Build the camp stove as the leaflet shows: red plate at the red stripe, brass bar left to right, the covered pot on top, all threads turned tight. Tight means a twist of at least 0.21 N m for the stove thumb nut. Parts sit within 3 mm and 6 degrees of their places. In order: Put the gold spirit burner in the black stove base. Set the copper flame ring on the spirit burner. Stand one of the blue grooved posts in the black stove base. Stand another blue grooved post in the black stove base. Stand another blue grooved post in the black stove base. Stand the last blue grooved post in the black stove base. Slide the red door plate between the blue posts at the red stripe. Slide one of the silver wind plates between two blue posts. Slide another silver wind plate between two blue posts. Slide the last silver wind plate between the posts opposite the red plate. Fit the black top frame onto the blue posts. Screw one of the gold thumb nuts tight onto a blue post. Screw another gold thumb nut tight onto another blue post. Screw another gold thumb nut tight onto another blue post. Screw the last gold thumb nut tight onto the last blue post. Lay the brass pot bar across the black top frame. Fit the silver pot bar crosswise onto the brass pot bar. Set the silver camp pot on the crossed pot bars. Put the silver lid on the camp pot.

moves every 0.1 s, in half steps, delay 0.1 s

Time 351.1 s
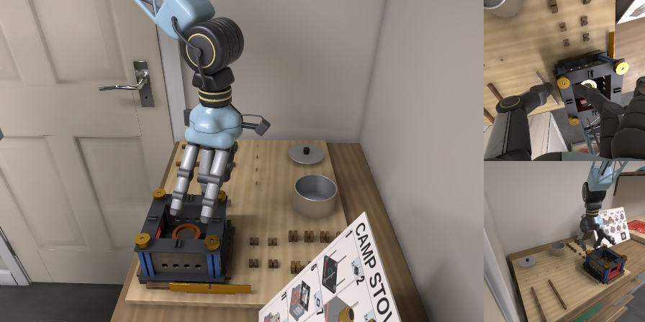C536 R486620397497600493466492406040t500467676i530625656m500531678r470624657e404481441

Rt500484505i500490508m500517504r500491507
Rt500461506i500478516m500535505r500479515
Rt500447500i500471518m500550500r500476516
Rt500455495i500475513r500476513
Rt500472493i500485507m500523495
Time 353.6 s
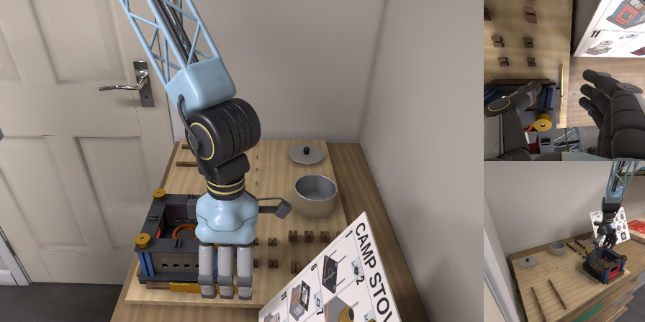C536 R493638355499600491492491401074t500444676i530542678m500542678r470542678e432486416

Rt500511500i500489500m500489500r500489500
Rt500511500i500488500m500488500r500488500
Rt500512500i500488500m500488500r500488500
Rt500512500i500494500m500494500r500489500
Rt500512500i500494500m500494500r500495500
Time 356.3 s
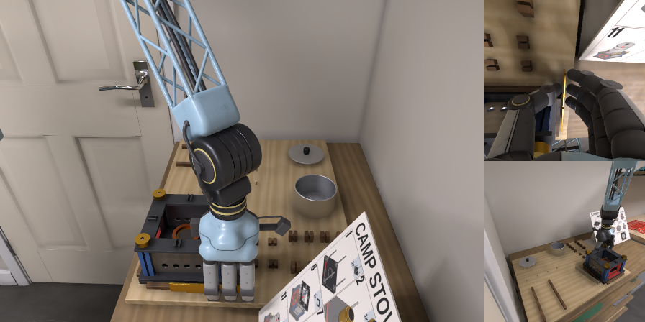C536 R493648355499600493495493400005t500485676i530513678m500513678r470513678e438491413

Rt500504500i500495500m500495500r500495500
Rt500502499i500499499m500499499r500499499
Rt500509496i500497498m500497498r500496498
Rt500516492i500493496m500493496r500493496
Rt500518491i500491496m500492496r500492496
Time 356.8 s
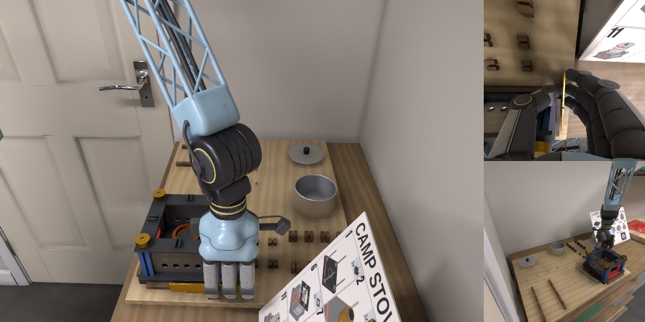C536 R493648355499600493495493400000t500487676i530510678m500510678r470510678e438491413

Rm500491496r500491496
hold
hold
R500472500
R500442500
R500412500e454452512
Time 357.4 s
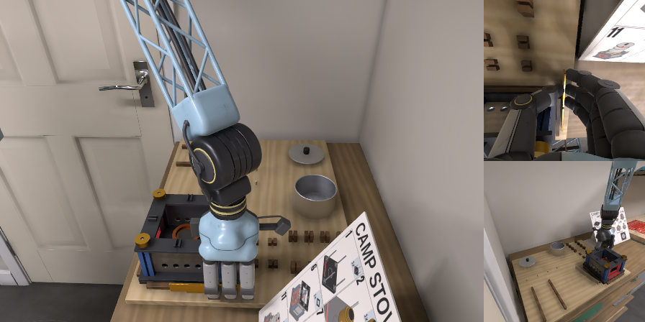C536 R493647355499600493495493400000t500488675i530509677m500509677r470509677e437490413

R498398501e447448513
R501390502e443444511
R497392502501496502500e442444506
R486416518500476500500
R472444539498452501500
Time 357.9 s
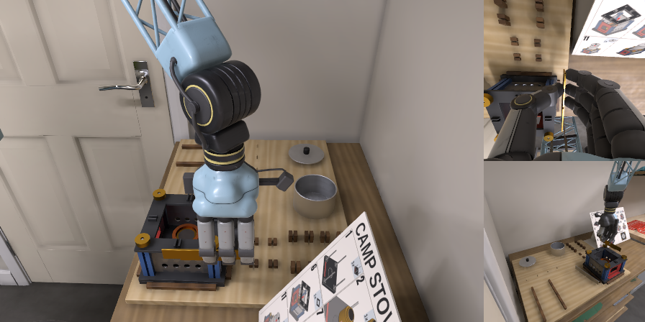C536 R493621355500600493496493400000t500488675i530509677m500509677r470509677e424476415

R464474555497436500500
R462494559497430500500
R461504557497428500500
R461504557500428500500
R461502557500428500500
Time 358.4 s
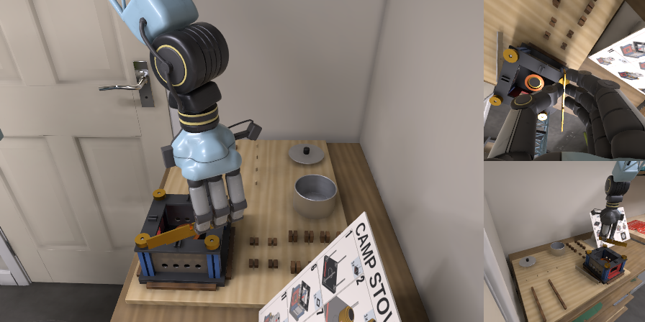C536 R485615368505600493547491412000t500488675i530509677m500509677r470509677e409462411

R461502557499430498500e465466474
R461502557499430498500e466470475
R459504559499430498500
R462506556499430498500
R466510554497432500500
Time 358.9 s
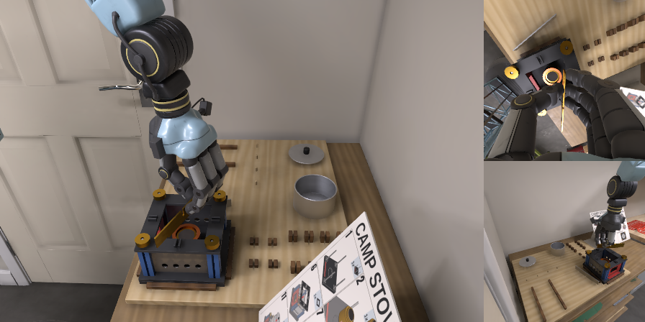C536 R475615383510599497590489458000t500488675i530509677m500509677r470509677e401454404

R473522538498452501500
R484532522500472500500
R493526508
R498510501
hold
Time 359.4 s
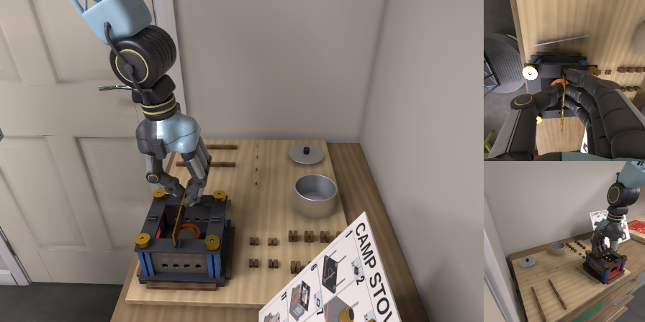C536 R470621392512599500599488494000t500488675i530509677m500509677r470509677e402452400

R500498500501500502500
hold
R500500500500500500500
hold
hold
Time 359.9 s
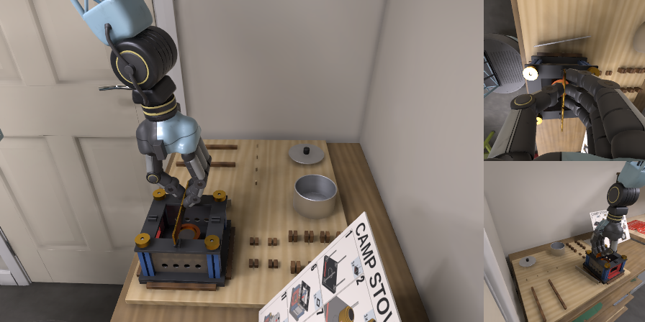C536 R470621392511599500599489494000t500488675i530509677m500509677r470509677e402452399

hold
R502500499
R503502500500500503500
R503504500498500504500
R503508500
R500510500
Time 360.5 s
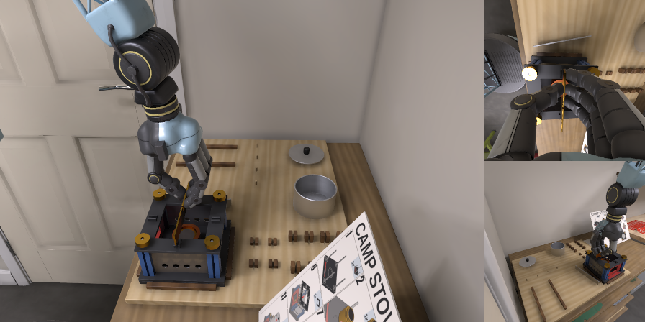C536 R470621392510600500599490494000t500488675i530509677m500509677r470509677e403453400

R499510498
R499508498
R500508500
R500508500
R500510500
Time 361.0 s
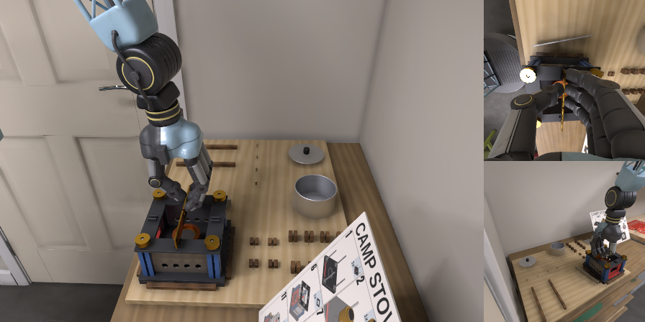C536 R470624392509600499599490494000t500488675i530509677m500509677r470509677e405455401

hold
R500504500
R500500500
hold
hold
hold
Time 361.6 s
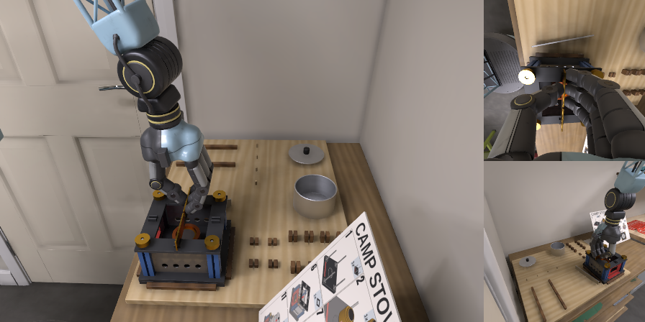C536 R470625392510600499599490494000t500488675i530509678m500509678r470510678e406455401

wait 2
Rt500512495i500493498m500493498r500493498
R499500498t500504498i500498499m500498499r500498499
Rt500499500i500501500m500501500r500501500
hold
Ri500501500m500501500r500501500
Rt500499500i500501500m500501500
Rt500497500i500503500m500503500r500503500
Rt500493500i500507500m500506500r500506500
Rt500493500m500506500r500506500
Rt500496500
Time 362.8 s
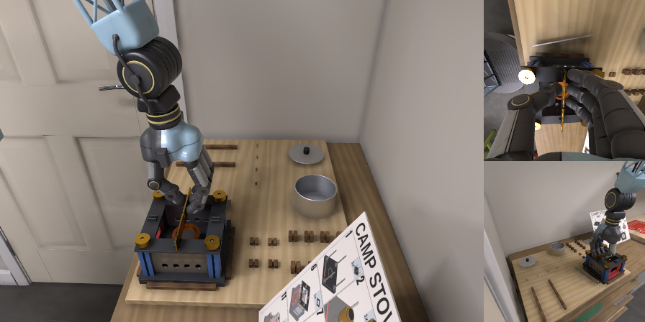C536 R470625392509600499599490494009t500483675i530515678m500515678r470515678e406455401

hold
Rr500501500
hold
Rm500501500
R500498500
R500490500
R500480500
R500466500
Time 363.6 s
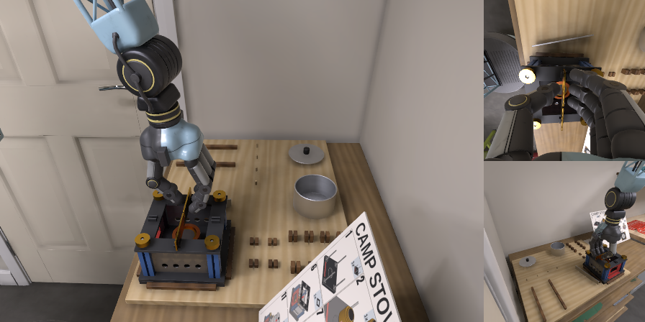C536 R470624392509600499599490494015t500480675i530518678m500519678r470518678e406455401

R500458500
R500468500
hold
hold
hold
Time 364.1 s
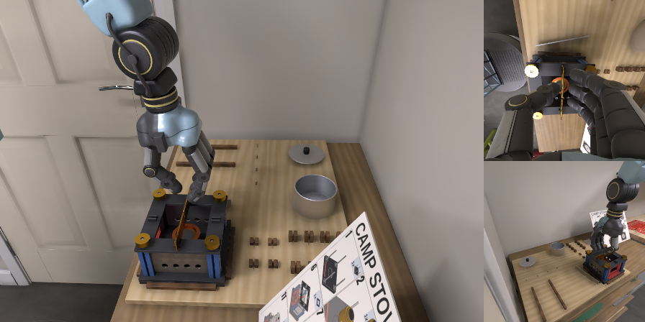C536 R470617392510600499599490494015t500480675i530518678m500519678r470518678e399451400

Rt500499501i500501501r500501501
Rt500489505i500515504m500510504r500515504
Rt500470508i500548506m500533507r500548506
Rt500444504i500579494m500554504r500579494
Rt500442498i500584477m500555497r500584477
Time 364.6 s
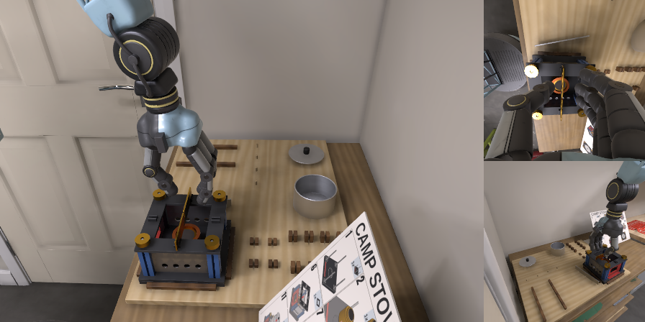C536 R470618392510600499599490494054t500462682i530549685m500540684r470549685e400452400

Rt500454492i500557475m500541493r500557475
Rt500475493
Rt500488495i500512491r500512491
Rt500495498r500506495
R500500503
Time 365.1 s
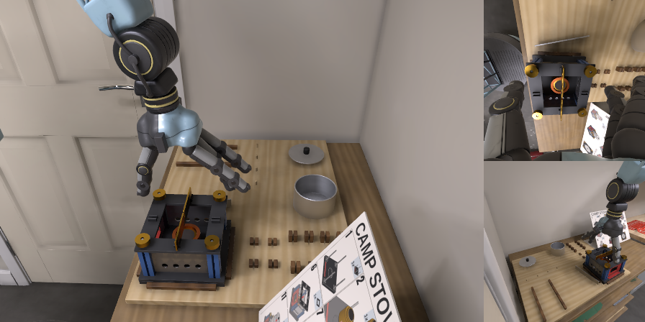C536 R470618392510600499599490494152t500409677i530623659m500590678r470623658e400452400

R501500522500494503500
R504502545501488504500r500502498
R509504571500480507500
R510508586499476508500
R509528578499478508500
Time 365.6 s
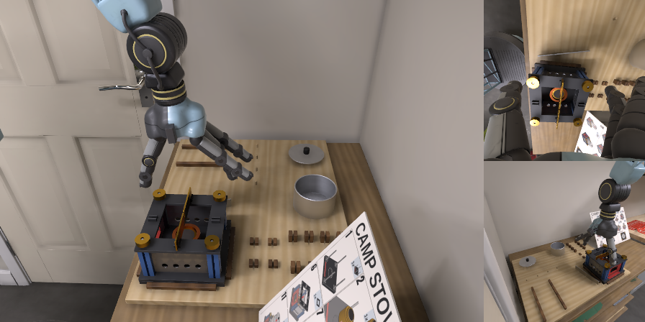C536 R471618400507600500600493501152t500407676i530625657m500591678r470623659e400453403

R506552561500484507500
R506574531501490504500
R503582510e555548523
R503570500
R502550499
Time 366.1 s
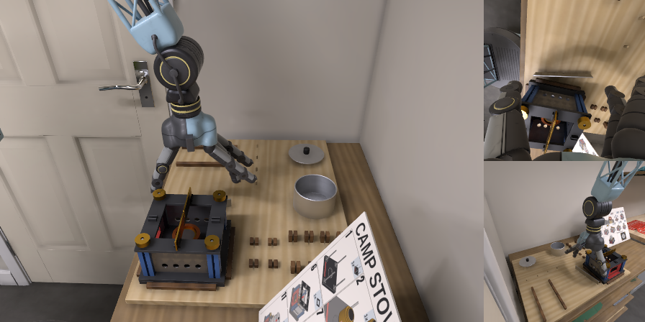C536 R472634413501600500599499514152t500407676i530625657m500591678r470623659e410464413

R500524497
hold
hold
hold
R500500500
hold
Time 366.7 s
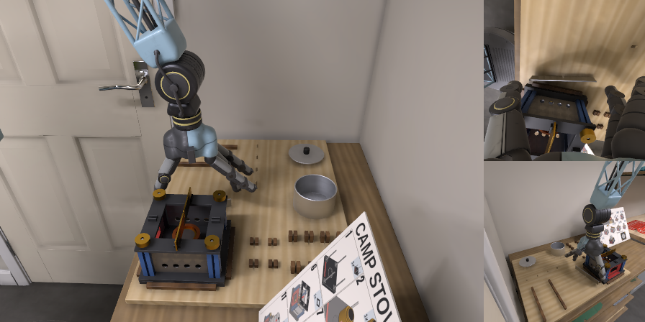C536 R473639413502600500599498514152t500407676i530625657m500591678r470623659e415468413

hold
R498514501
R497528502500498500500
R498538501
R500536500
R500530500
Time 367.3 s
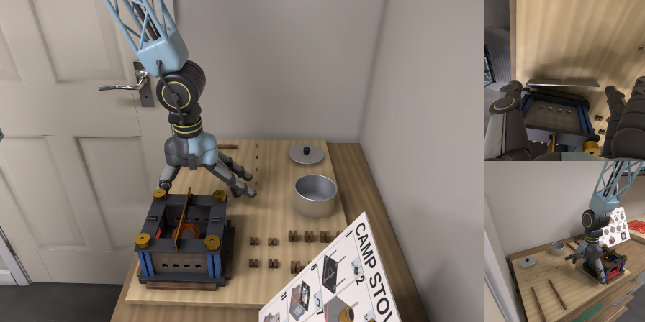C536 R472644413501600500599499515152t500407676i530625657m500591678r470623659e418470414

R500520500
R500510500
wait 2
R500500500t500502500m500498500r500502498
Rt500505500m500495500
Rt500505500
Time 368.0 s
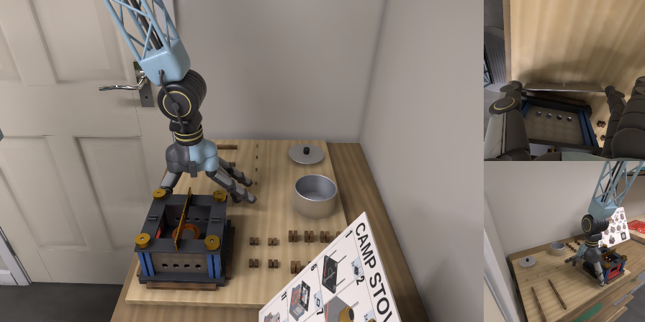C536 R472648413501600500599498515152t500408676i530625657m500590678r470623659e421473414

Rt500501500m500499500
Rt500503502i500499501m500493503r500502498
Rt500507504i500495504m500486505r500498502
Rt500510504i500492507m500483505r500494505
Ri500493506r500492506
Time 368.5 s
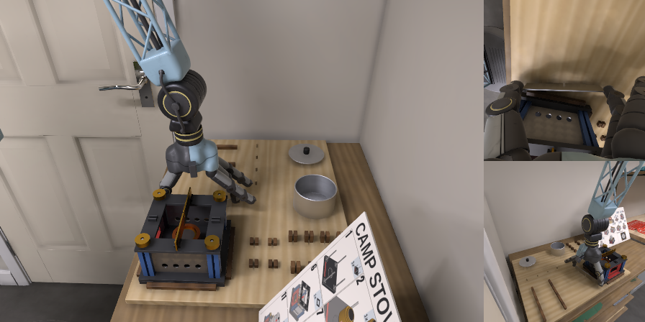C536 R472648413502600500599498515152t500410676i530623659m500586679r470621661e421473414

Rt500511503i500492506r500492506
Ri500491506r500494504
Ri500493505r500498501
R500496500i500492505
R499476498i500492505r500503498
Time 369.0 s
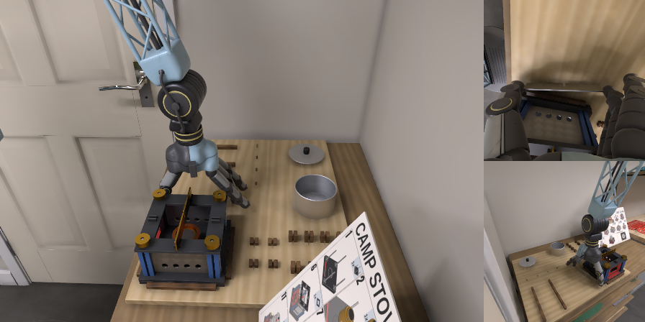C536 R472648413501600500599498515152t500411676i530610668m500586679r470606672e421473414

R499452498
R498422501i500495502r500504497
R500404500
R499396498i500496502
R498400491500502500500i500495502e429448486
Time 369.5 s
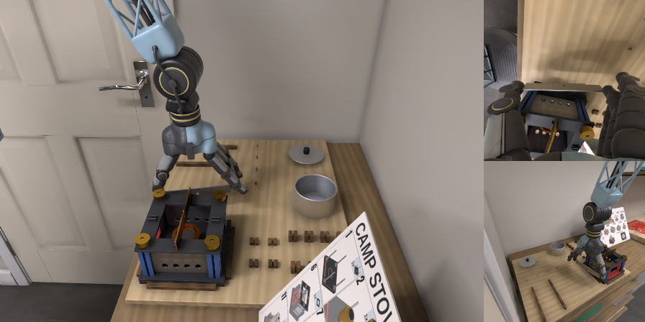C536 R472637413502600501599498515151t500411676i530601674m500586679r470604673e411464412

R499412468500506500500e442454476
R496430442498512501500
R494460416498516501500
R493486402501518502500
R494502399501520502500
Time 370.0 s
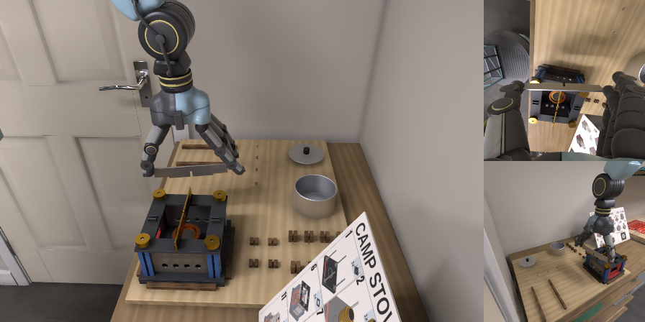C536 R471614403502600500600498508151t500411676i530595676m500586679r470602674e398453404

R495504404500518500500
R494508426498514501500
R496510452498510501500
R499508478
hold
